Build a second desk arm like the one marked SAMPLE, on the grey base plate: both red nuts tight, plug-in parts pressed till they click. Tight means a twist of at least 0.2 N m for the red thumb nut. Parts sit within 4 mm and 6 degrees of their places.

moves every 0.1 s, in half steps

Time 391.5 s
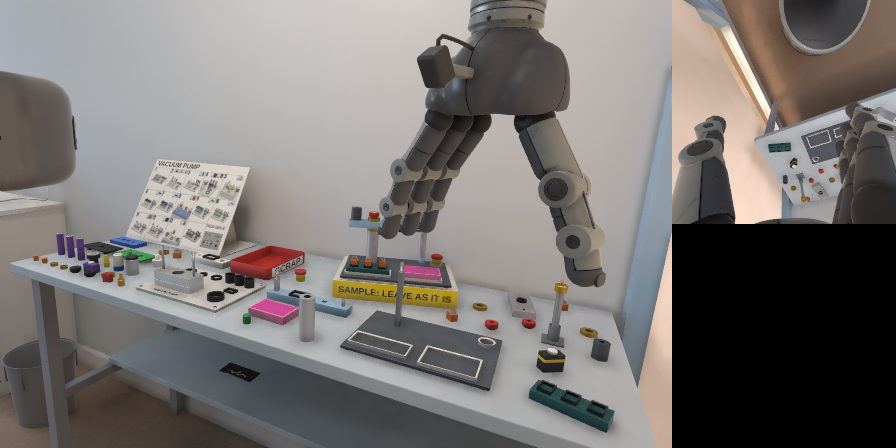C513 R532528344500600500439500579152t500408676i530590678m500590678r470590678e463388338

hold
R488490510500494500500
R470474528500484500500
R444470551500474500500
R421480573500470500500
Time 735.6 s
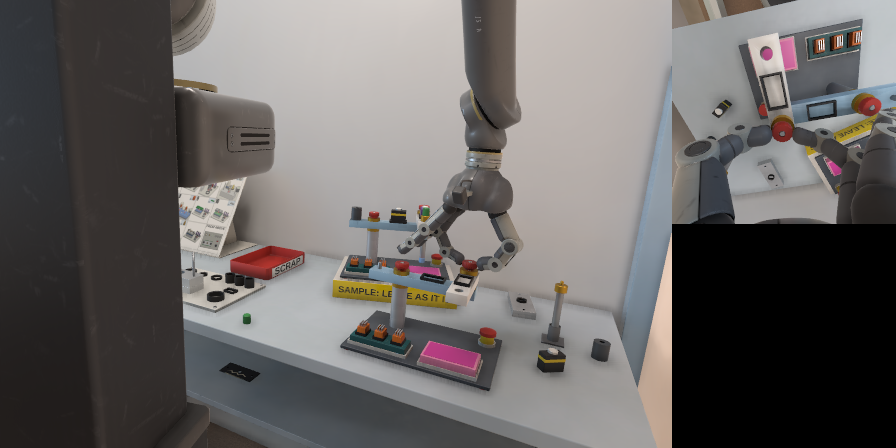C513 R560562431498600502424498565024t500473658i530621660m500521660r470624658e526415382

R498500500500462500500i500492506m500492496r500492506
Rt500506498i500492506m500492497r500492506
Rt500505499i500492506m500493498r500492506
Ri500492505r500492505
Rr500492505
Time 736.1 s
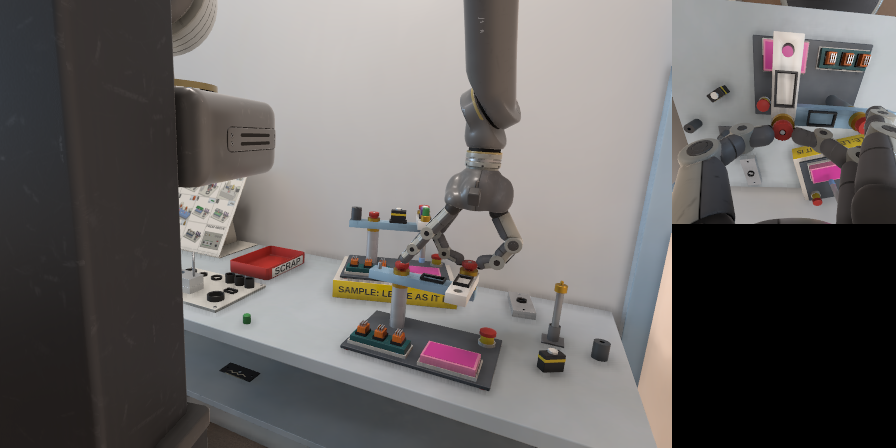C513 R560562431498600501410498544020t500476657i530611668m500520659r470612667e526415381

Rt500503499m500496498r500492505
R498500500500506502500t500504499i500495503m500495498r500492505
R498500500500534502500t500505498i500494503m500494497r500492504
R500502500500564500500i500494503m500492497
R500502502500586500500t500506497m500491496
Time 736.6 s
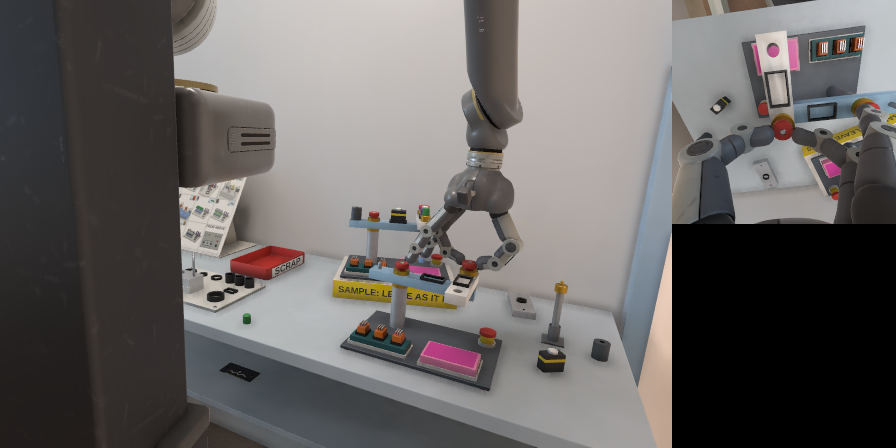C513 R560562431498600502420497560020t500476657i530601674m500520659r470599674e525414383

R498500502500602500500i500496502r500496501
R498500502500608500500i500496502m500492496
R498500502500608500500r500498501
R498502502500608500500
R498502502500608500500
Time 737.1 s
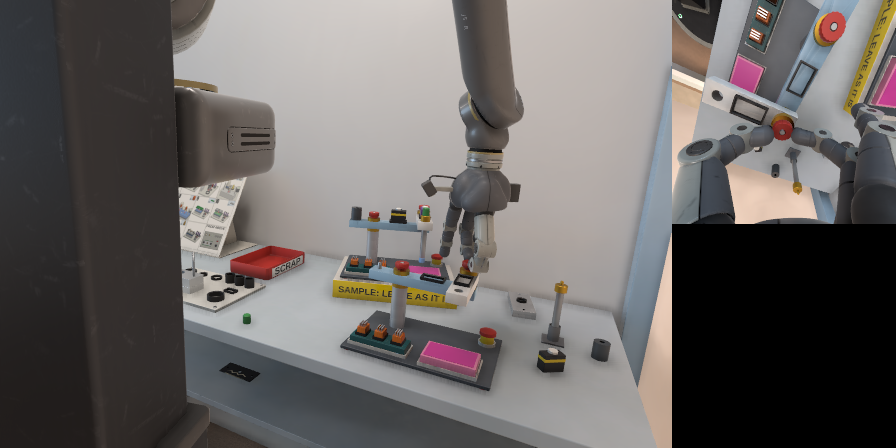C513 R561562431500600503507497600020t500476657i530596676m500519659r470595676e519411393

R496500503500608500500
R496500503498608500500
R496502503498610500500
R498502502500608500500
R498502500500608498500
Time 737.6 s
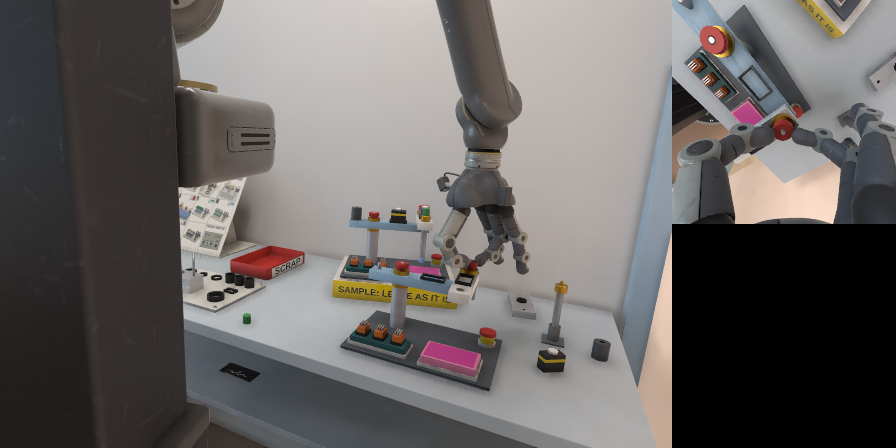C513 R561562431502600501594498533020t500476657i530596676m500520659r470595676e512411405

R498502500500608498500
R498500500500608500500
R500500500498608500500
R500502500498608498500
R502500500498608498500
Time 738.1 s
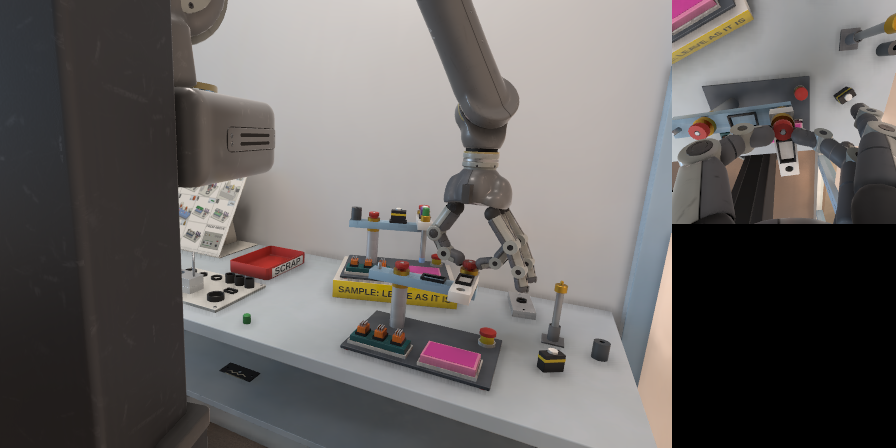C513 R561563431501600499581498442020t500476657i530596676m500519659r470595676e503413418

R502500500500608498500
R504502499500608498500
R504500497498608500500
R504500497498606500500
R504500499500606498500e476526537
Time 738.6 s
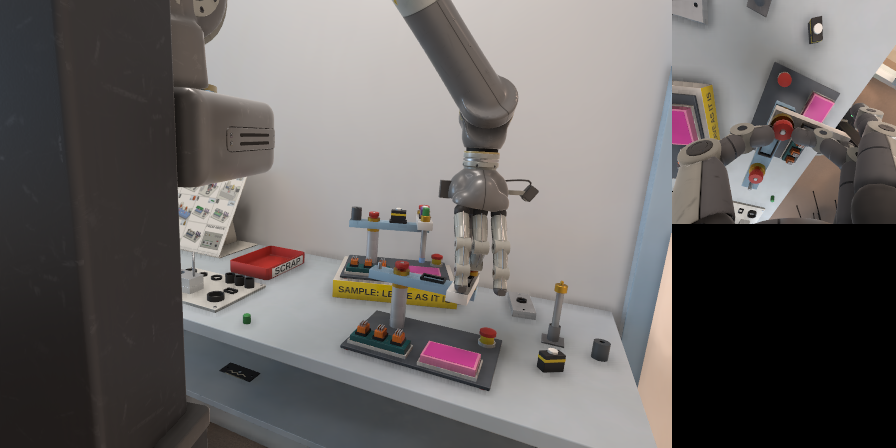C513 R560563431499600498480497402020t500476657i530596676m500519659r470595676e495420431

R504500499500606498500
R504500497498594500500
R504500499498574500500t500505498i500499500m500493497
R504500499500540500500t500502499m500497499
Rt500499500i500501500m500501500
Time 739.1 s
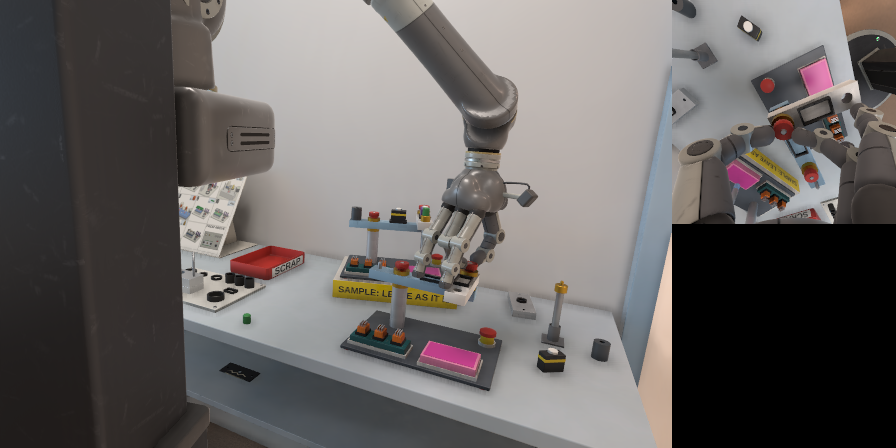C513 R560563431497600498418497442020t500477657i530595676m500520659r470595676e490426438

R504500497500498500500t500497500i500501500m500502500
Rt500496500m500503500
R502500498
hold
hold
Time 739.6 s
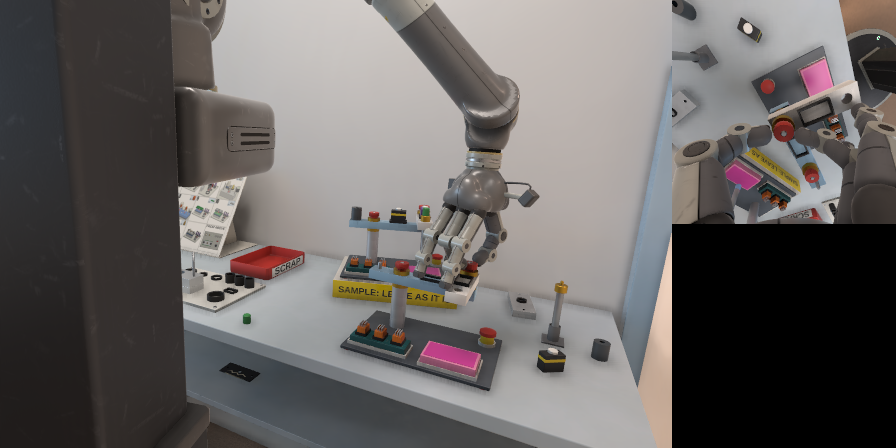C513 R560563431497600498418497443027t500473657i530596676m500524660r470595676e490426438

hold
R500500500500470498500
R502500500500438498500
R502500498500418500500
R502500498500406500500
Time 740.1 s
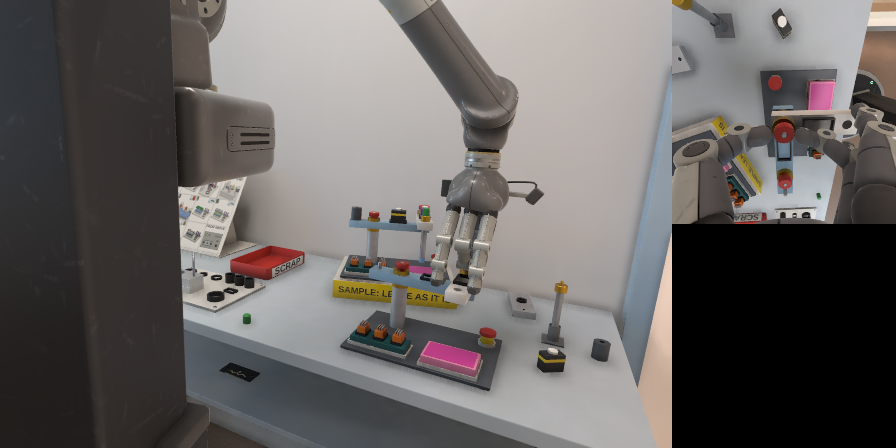C513 R560563430499600497456497410028t500473657i530596676m500524660r470595676e493422434

R502500500500400500500i500506497r500507497
R502498500500400500500i500514492m500501500r500515492e529472456
R502498500500400500500i500513493
R502500500500402500500i500515491r500516490
R500500502500402500500t500501501i500513490r500514490
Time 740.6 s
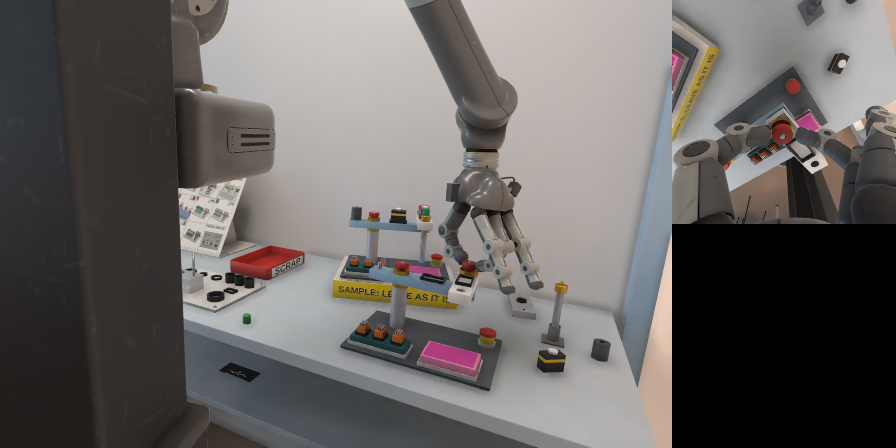C513 R561563430502600497550497414029t500472657i530613667m500524660r470613666e500415423

R500500502500400502500i500510492r500512491
R500498502500400502500i500509493r500508493
R502500502500402500500i500506495r500505496
R500500502500402500500r500503497
R498500500500402500500i500502498m500496500
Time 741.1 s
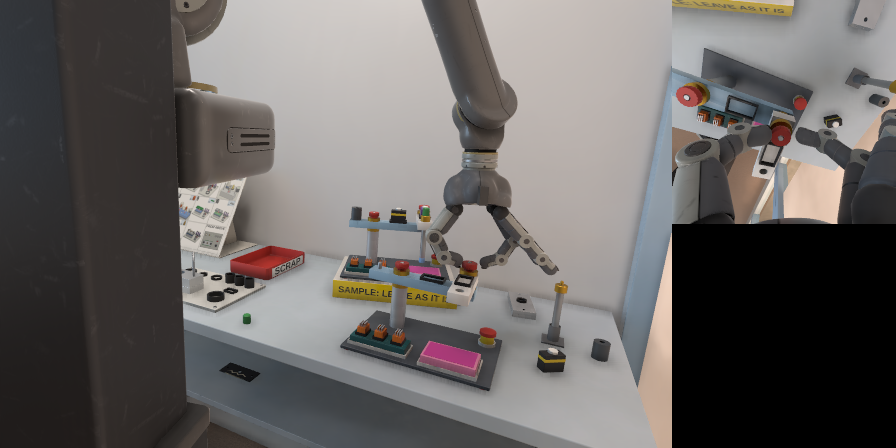C513 R561563431503600500600497494028t500473658i530624658m500524660r470624658e507412412

R500500498500402500500
R502500498500404502500m500496501
R502500500500414502500m500495501
R502500500500432500500m500495500r500505495
R500500498496464501500m500495500
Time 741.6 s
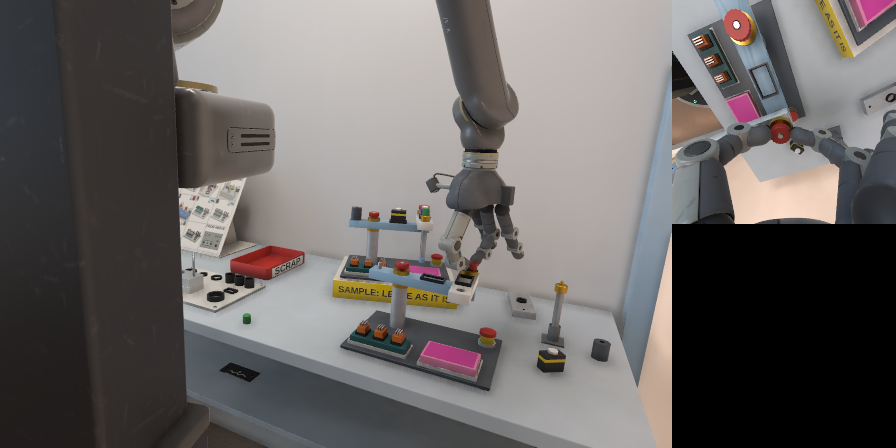C513 R561563432503600502576497565023t500472658i530625657m500519661r470619662e513410402

R499500494492494501500t500503499m500496498
Rt500508496i500495505m500489494r500502498
R500500498498502500500t500513494i500493506m500482489r500499501
Rt500514493i500493506m500480488r500495504
Rt500515494i500492506m500480489r500494504
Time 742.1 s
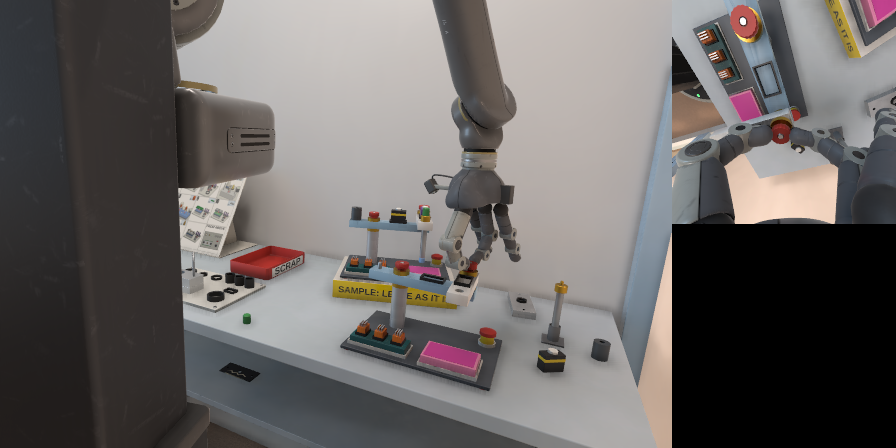C513 R560563431502600498574500567019t500474658i530618663m500517659r470615665e513411404

Ri500492506r500493505
Ri500492506r500494504
R502500500500504500500i500492505r500492505
R502500500500522500500i500492505m500479488
R504500497502542500500i500493504r500495503
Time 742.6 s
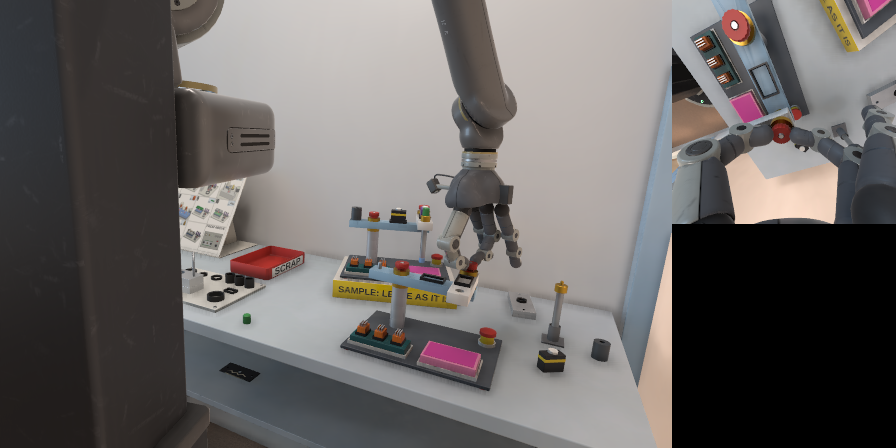C513 R561563431502600498582500558019t500475658i530606671m500517660r470605672e512411405

R502500498502558498500t500513493i500492504r500495502
R502500500502566498500
R500500500502568498500i500494503r500496502
R500500500502570500500i500494503r500495502
R500500500502570500500r500494503
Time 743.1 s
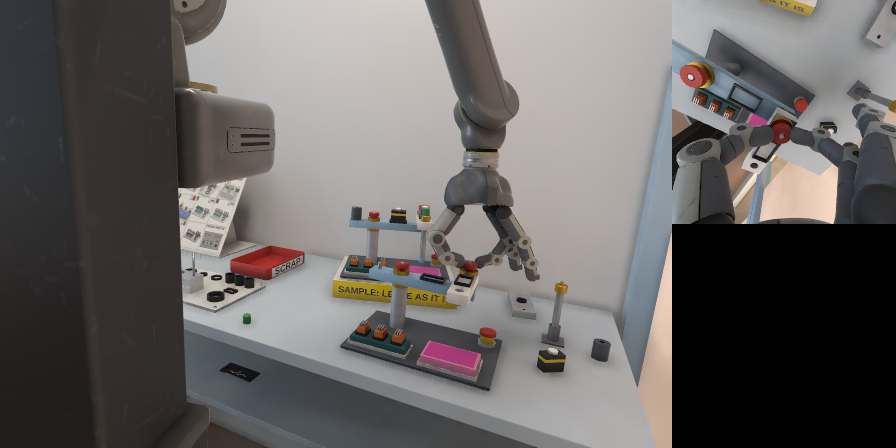C513 R561563431501600498600499496019t500475658i530597676m500517660r470598675e508412411

R498500500502568498500
R498500502500566498500
R498500502500568498500e486504523
R498500502502568498500
R498500500502564498500
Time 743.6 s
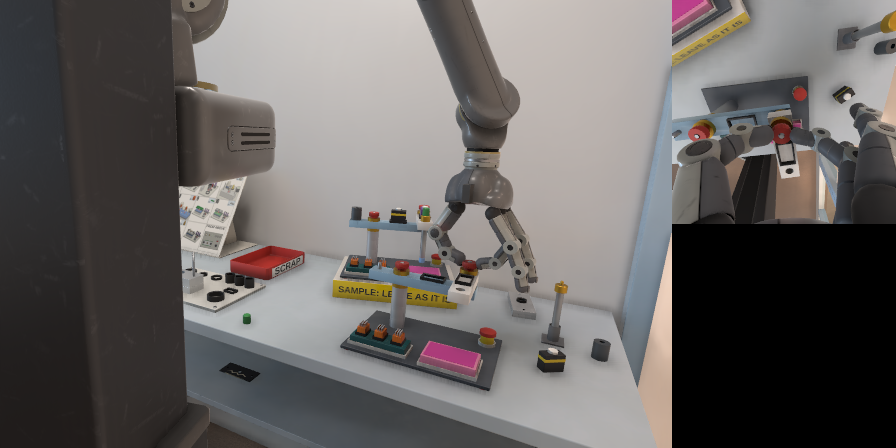C513 R561563431501600498576498435019t500475658i530595677m500517660r470594677e504413417

R496500501500548498500
R496500503500530498500
R496502503500522498500
R496502501500522500500
R500500500500498500500
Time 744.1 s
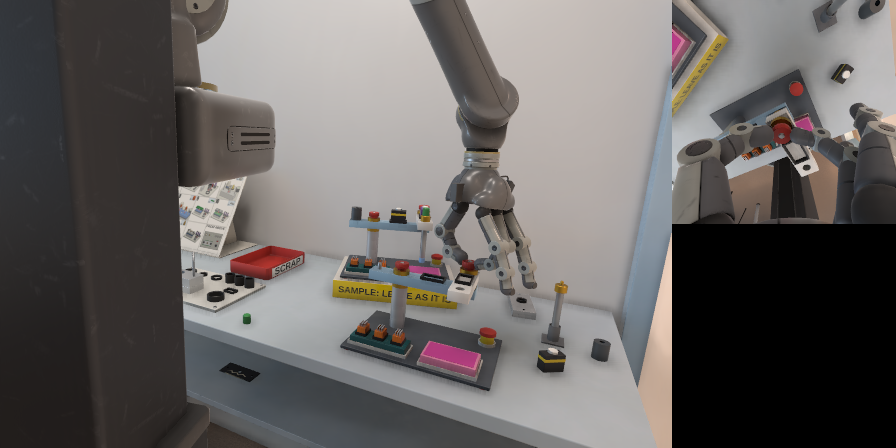C513 R561562431502600498556498417019t500475657i530595677m500517660r470594677e502414421

hold
hold
hold
hold
R498500500500516500500t500512494m500480489
R498500500500532500500t500509496i500497501m500485493r500497501
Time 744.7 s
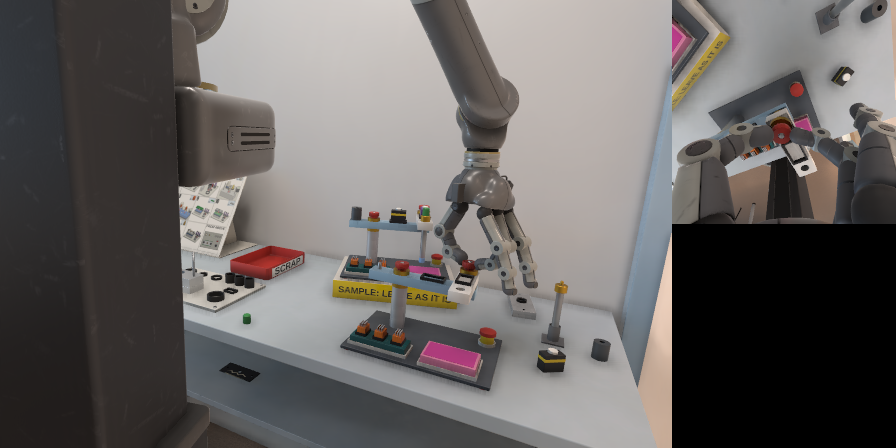C513 R561563431502600498556498417019t500475658i530595677m500517660r470594677e502414421

R498500502500536498500t500506497m500489495
R498500502500536498500t500508497i500499500m500486494r500499500
R498500500500534498500t500509496m500484492
R500500502502532498500t500510495i500502499m500482490r500502499
R500500502502520500500t500511495m500480489
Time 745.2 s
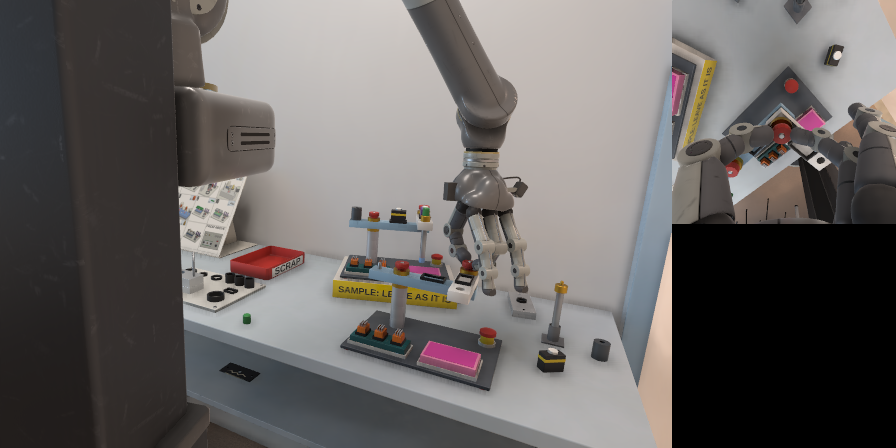C513 R561562431502600498525498403019t500475658i530593677m500518660r470593677e499416425

R498500500500508500500t500513494m500478488
R500500500
hold
R500500500500502500500t500512494
R500500500500514500500
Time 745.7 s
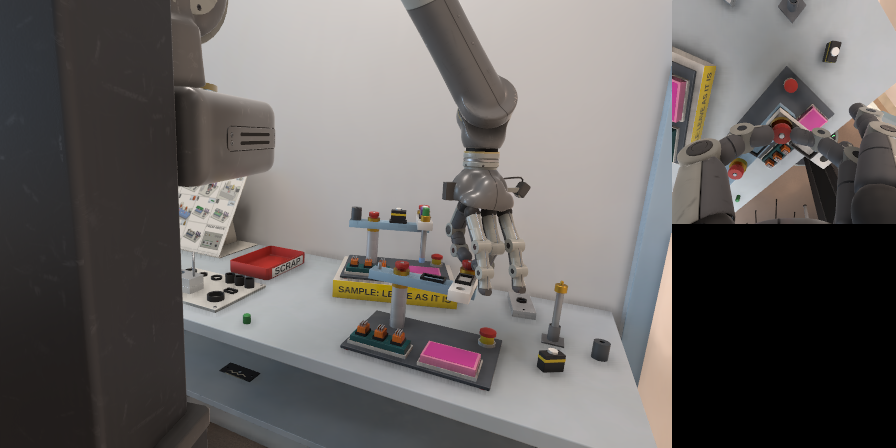C513 R561562431502600498521498402018t500476658i530594676m500517660r470594677e499416425

R500500500500530500500
R500500502500536498500t500511494m500481489
R500500502500536498500t500507496i500499501m500486493r500499501
R498500502500536500500t500508496i500499500r500499500
R499500504502534500500t500509496i500499500m500483491r500499501
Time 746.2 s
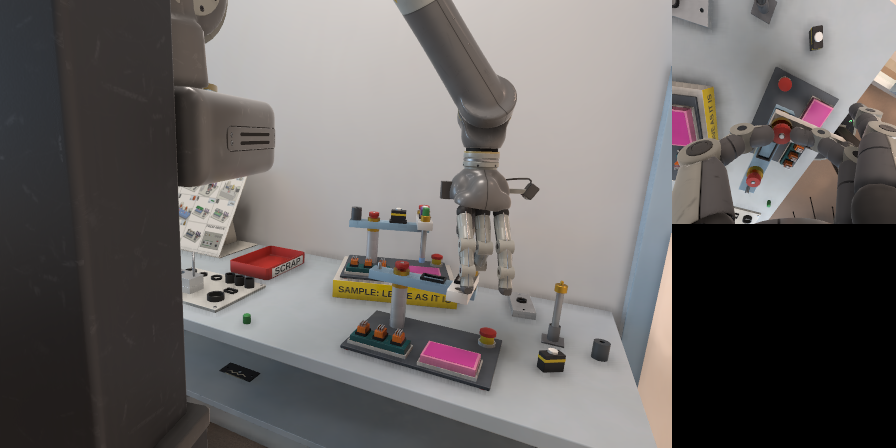C513 R561562430502600497489498401018t500476657i530593677m500517660r470595676e496418429

R500500502502520500500t500510495i500501500m500481489
Rt500511495m500479488
R501500504500502498500t500512494i500501500m500478487
Rr500499500
hold
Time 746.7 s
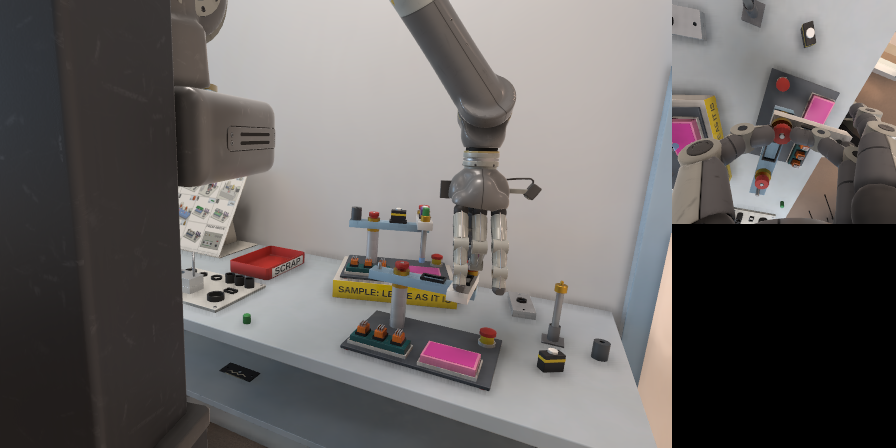C513 R561562430502600497481498402018t500476657i530594677m500517660r470596676e495419430

R498502502502504500500
R498502502502516500500
R499500504502530500500
R501500504502536500500
R501500504502534500500
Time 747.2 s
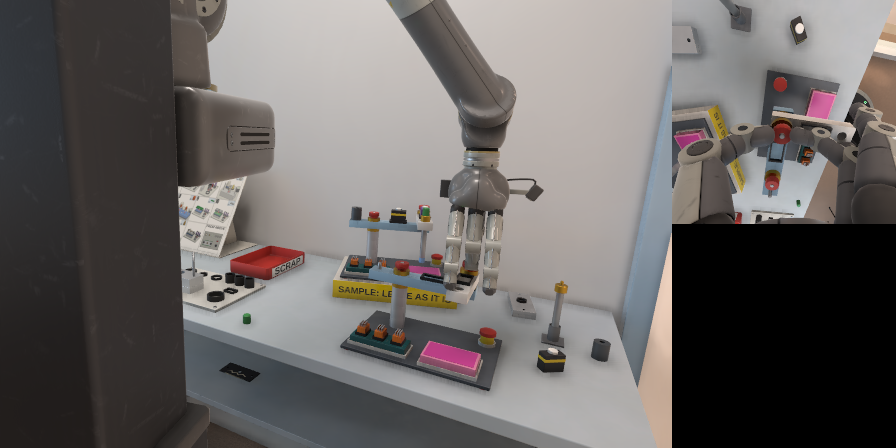C513 R561562430502600498463499407017t500476657i530594677m500517660r470597675e493420432

R501502504500522498500
R500502502
R500502502500502500500
hold
R500500502t500508496m500483491
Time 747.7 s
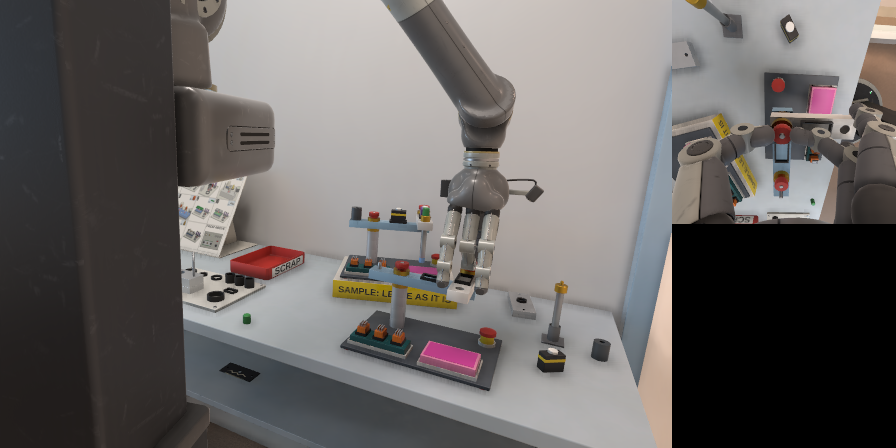C513 R561562431502600498454499411017t500476657i530594677m500517660r470595676e492421433

Rt500503499m500494498
R498498502t500499500m500501500
R498494502t500498500m500502500
R498492502500496500500t500496500m500502499
R498492500501468504500t500495500m500503499
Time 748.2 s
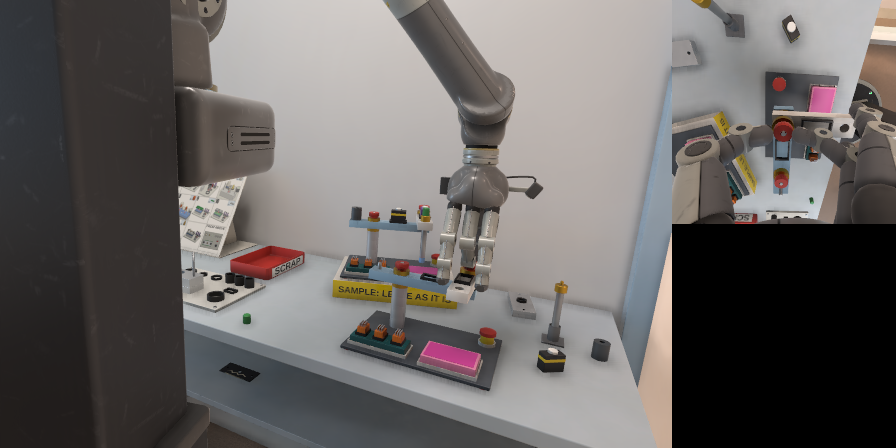C513 R561561431502600498459499409023t500474657i530594677m500520661r470595676e492420433

R498496500499436506500t500494500i500515492m500509499r500514493
R502498500499416504500t500497500i500520488r500520489
R502500500500402502500i500521487m500505500r500522486
R502502500500398500500i500516489m500501500r500515489
R502502498500398500500i500511492r500511492e532480454
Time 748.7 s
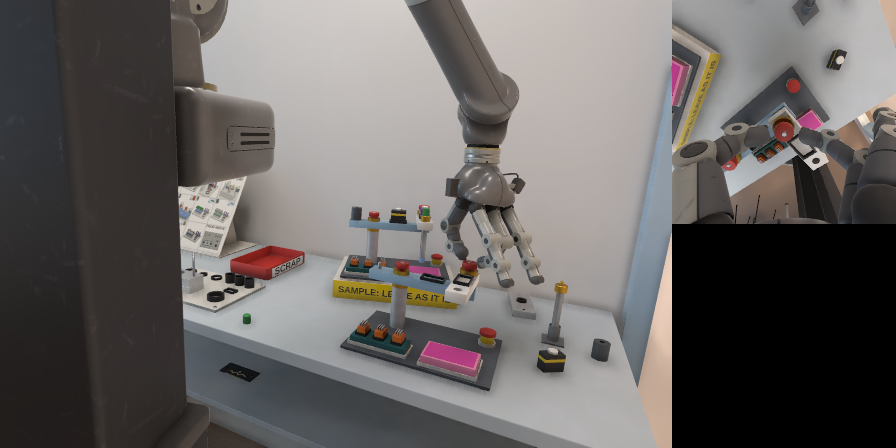C513 R561561431501600498545497411035t500470657i530619662m500528660r470619662e499415424

R500504500500398500500t500500501i500507494r500507495
R502504502502402500500i500504496
R500504502502414500500
R500504502500430500500r500501499
R500504500500460500500r500501499
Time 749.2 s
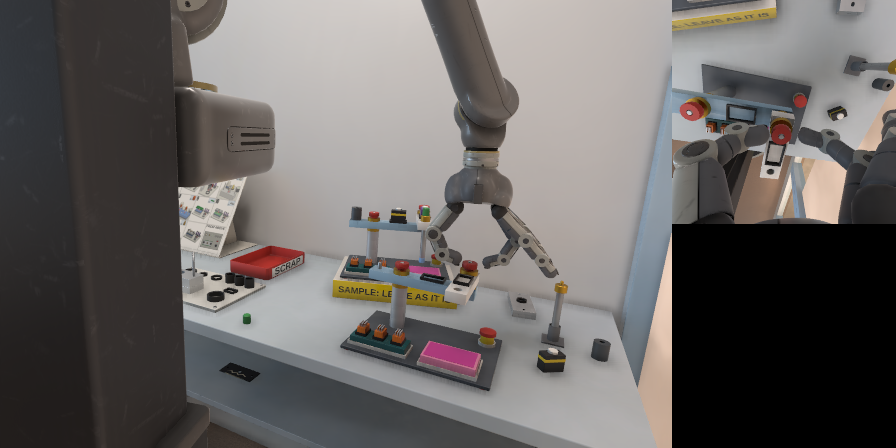C513 R562562431503600500596497472034t500470658i530624657m500528660r470624657e506412414

hold
hold
hold
R499502496t500501499i500500501m500498499r500499501
R497504492498502500500t500503499i500496503m500495498r500495505
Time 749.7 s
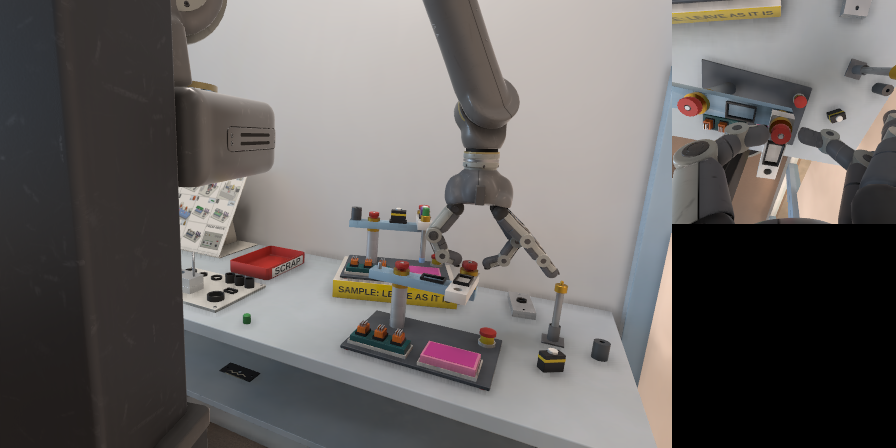C513 R561563431503600500596497473033t500470658i530625657m500527660r470624657e507412413

R497506494t500501500i500500501m500498500r500500501
Rt500503499i500496503m500497499r500497503
R500502500t500500501i500503498m500502501r500502498
Rt500503501m500497501r500502498
Rt500504500m500496501
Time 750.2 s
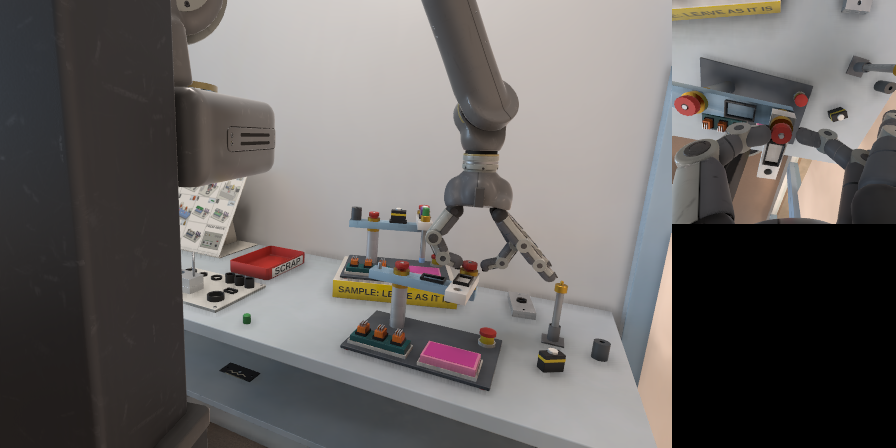C513 R561563430503600499596497472028t500472658i530625657m500524660r470622660e507412413

Rt500501500
Rt500499500m500495500
Rm500495500
Rm500495500
Rt500503499m500497499
Rt500508496i500497503m500490494r500499500
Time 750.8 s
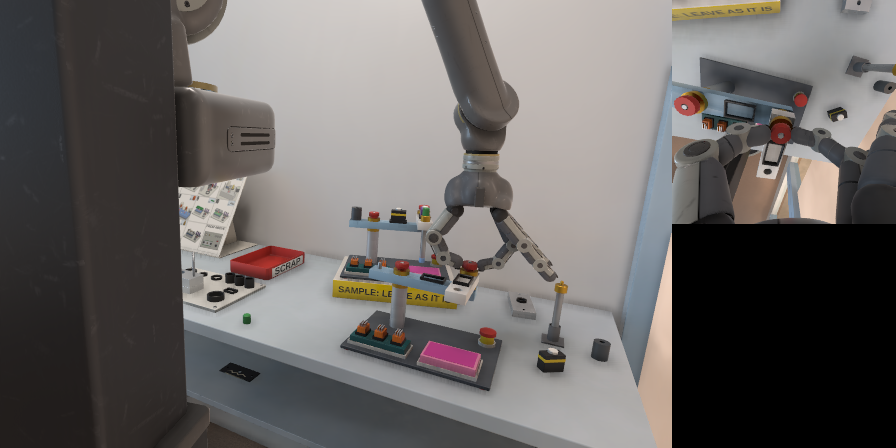C513 R561563430503600499596497472023t500472658i530625657m500518661r470622660e507412413

R498502500500502502500t500513494i500493506m500483490r500496504
R500500500500514500500t500514494i500491508m500481489r500493506
R500498500500528500500t500514494i500492506m500480489r500493505
R500498500500534500500i500492506r500493505
R500500500500534500500i500493505r500493505
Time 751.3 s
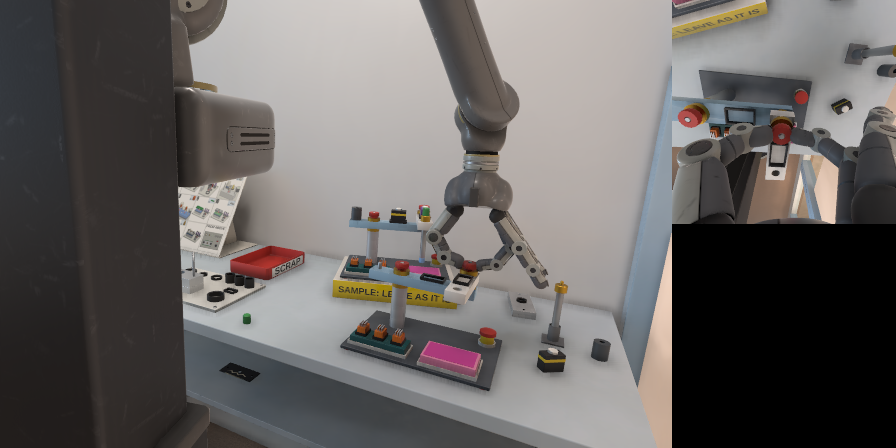C513 R561564430502600499589498455018t500475657i530612668m500517659r470612667e506413415

R500498500500534500500i500497502r500493505
R500498500500536500500
R500500500500538500500i500501499r500498501
R500500500500534500500
R500498500498520498500
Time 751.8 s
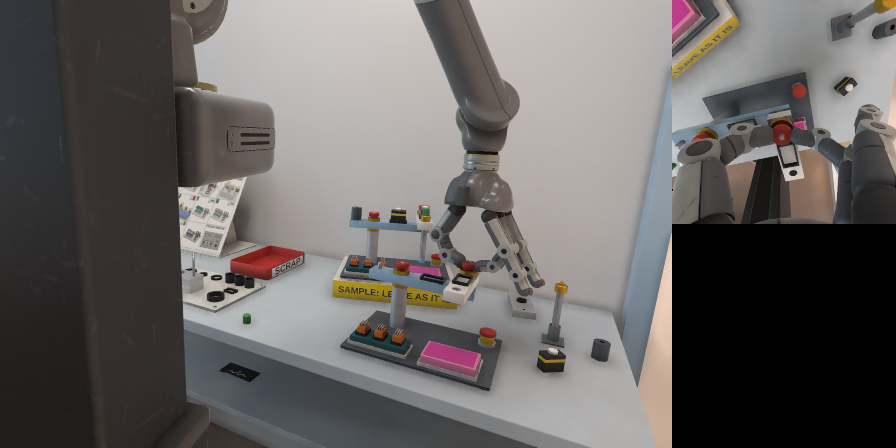C513 R561564430501600499570498429018t500475657i530604673m500517659r470606671e504414419

R500498500498508498500r500498501
R502500502500502500500r500496502
hold
Rr500496502
R500498500t500510496i500504497m500485493
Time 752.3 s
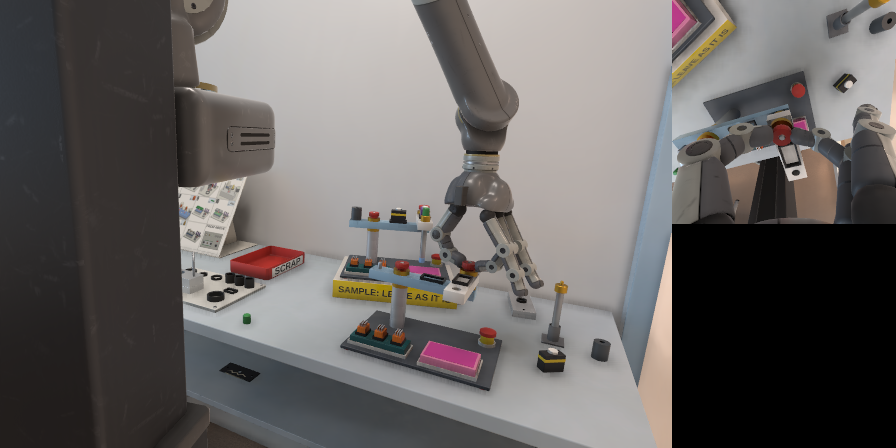C513 R561564430501600498568498427018t500475657i530603674m500517659r470602673e503414420

Rt500503499i500502499m500494498r500501500
Rt500499500i500501500m500501500r500502499
Rt500498500m500502500
Rt500497499m500503499
Rt500496499i500499500m500503499
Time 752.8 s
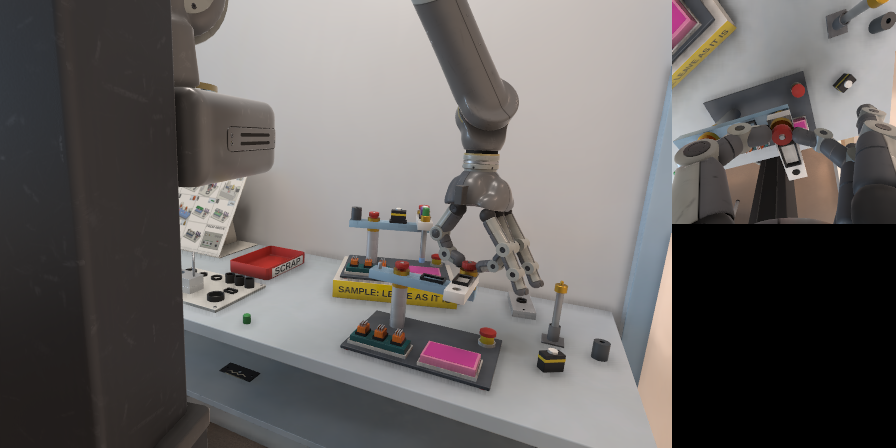C513 R561563430502600498568497427024t500472658i530603674m500520660r470603673e503414420

Rt500492501i500511493m500509500r500511493
Rt500495500i500514491r500514490
Rt500499500i500513491m500506500r500514490
Rt500501500i500508494m500502500r500512491
Ri500508493r500509493
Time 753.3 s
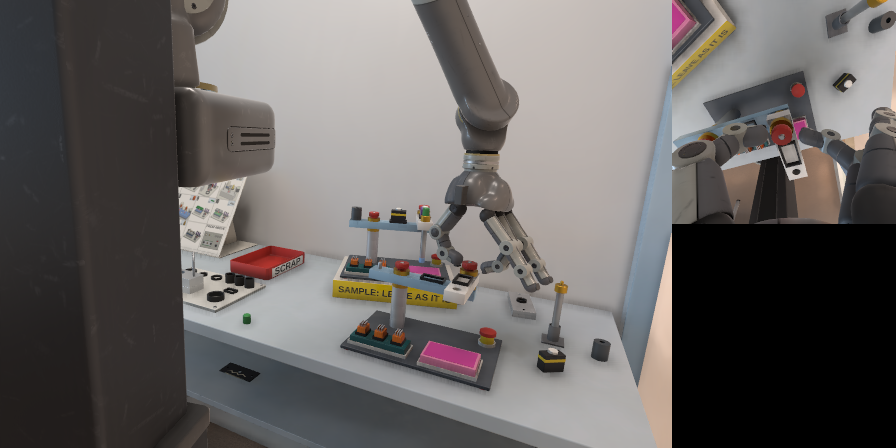C513 R561563430501600498568497426037t500468657i530617663m500529660r470621661e503414420

Ri500508493
Ri500505496
Rr500501499
Ri500505496
hold
hold
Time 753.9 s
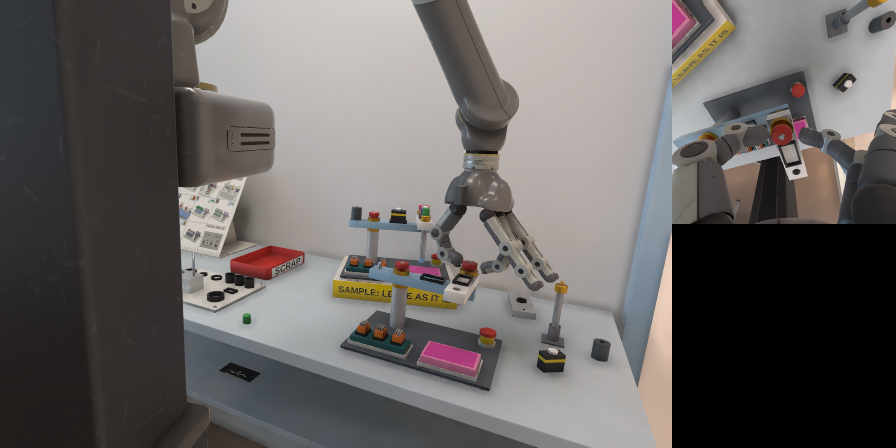C513 R561563430501600498568497426036t500469658i530624658m500529660r470623658e503414420

R500498500m500501500
R500494500i500502498r500502498
R500488500
R500480500
R498466500500494500500
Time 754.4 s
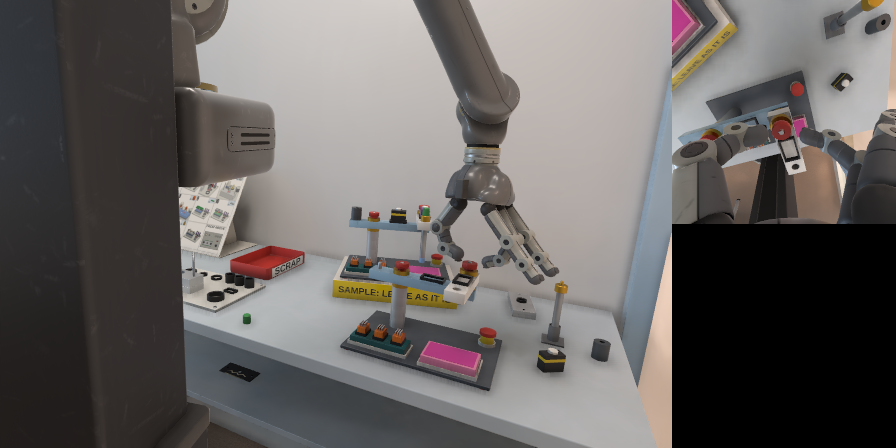C513 R561560430502600498568497427037t500469658i530623659m500529660r470623659e502413419

R496456501500482500500
R492466503500458500500
R489482506500438500500i500502498r500502498
R487492506500430500500t500502499i500501499m500497499r500501499
R483496507498428502500t500502500i500502498m500498500r500502498
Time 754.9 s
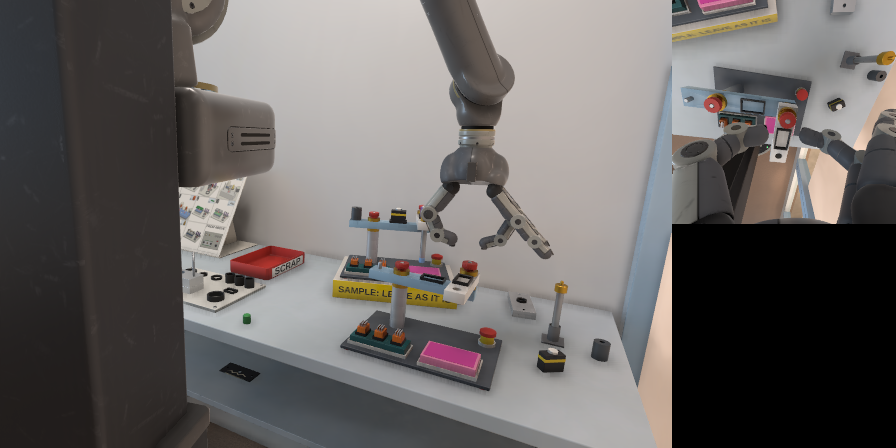C513 R558553431503600499595497470035t500469657i530622659m500528660r470622659e500406413

R481498507498428502500i500502498m500497499r500502498
R481500509500430500500t500504499i500499501m500495498r500499501
R482502511500430500500t500500501i500504496m500500501r500504496
R479502510500430500500i500504496r500504496
R479504510500430500500t500499501i500504496r500504496
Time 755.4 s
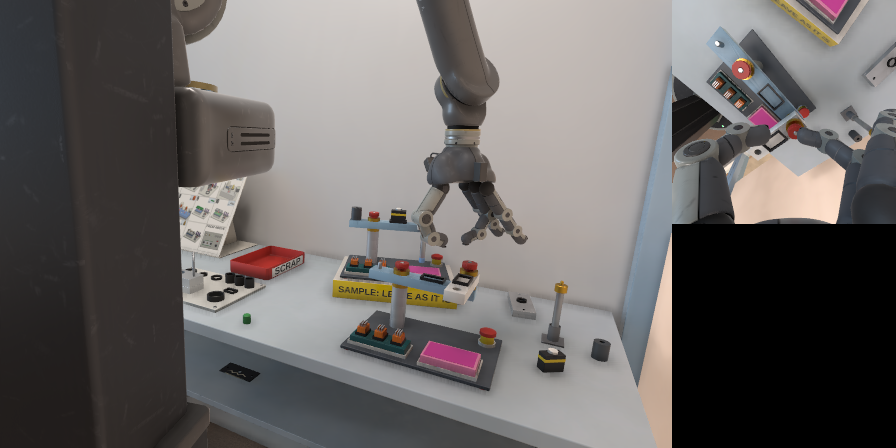C513 R553553434503600500592497539032t500471658i530622660m500527660r470622660e502403407

R479504510500428502500t500499500i500504496r500504496
R477506510500430502500i500503497r500503497
R477506510500430500500
R478506512500430500500
R478506512500430502500
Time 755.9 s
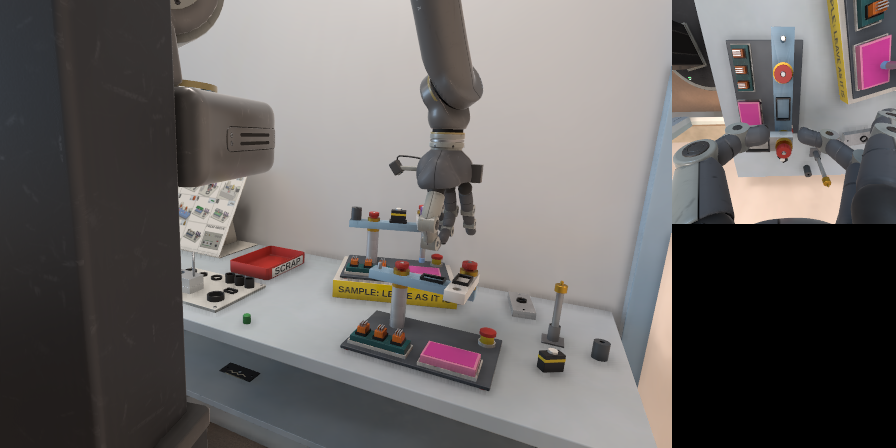C513 R546555437502600502545498589033t500470658i530621661m500527660r470621661e505402402

R479508510500430502500i500503497r500503497
R479508510500428500500
R478508512500428500500
R476510512500430500500i500503497r500503497
R477510510500430500500
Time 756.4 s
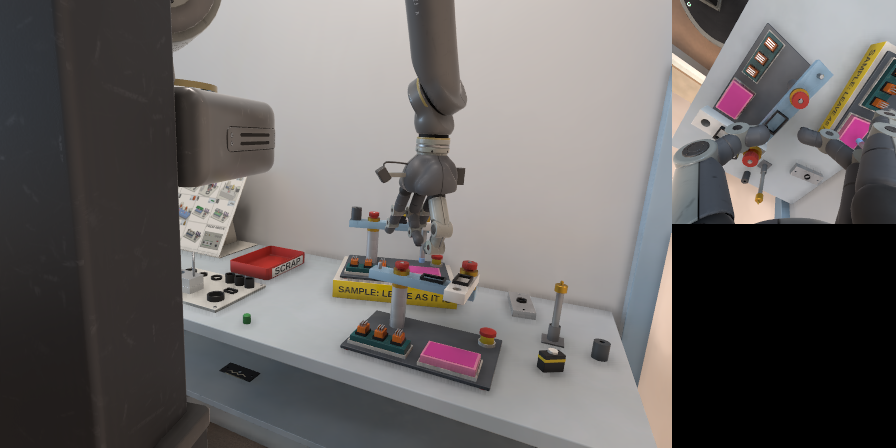C513 R540558440500600502476498597033t500470658i530619662m500527660r470619662e509404399

R479508510500430502500i500503497r500503497
R480508512500430502500i500506494r500506494
R482510511500430500500
R481512509500430500500
R483512509500430500500
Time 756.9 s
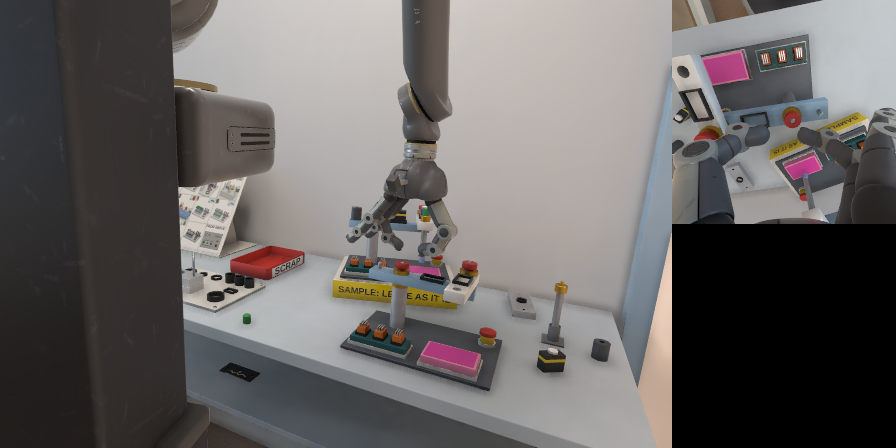C513 R535560443498600501419498559033t500470658i530619662m500527660r470619662e513407396

R485512507500430500500
R487514506500432502500
R489512506500442502500
R494512503500458500500
R496512503500476500500
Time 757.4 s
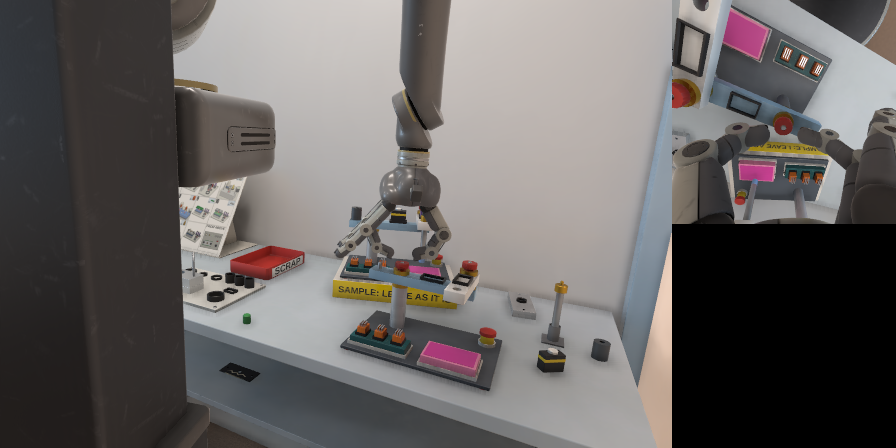C513 R532564445497600500400497508033t500470658i530619662m500527660r470619662e518411395

R496512503
R498508500502498500500
hold
hold
hold
hold
